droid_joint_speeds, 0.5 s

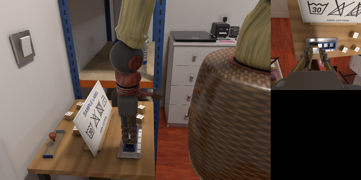R joints -28 -5 85 86 -33 16 35, 361 126 74, 7 -14 -99, 42 -89 16, 25. Torso joints 441. Camera 116 547 483, 42 -79 -45, -88 -47 -1

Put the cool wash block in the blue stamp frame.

[-0.01, 0.02, 0.01, -0.02, 0.01, -0.02, 0.02, 0.86, 0.000]
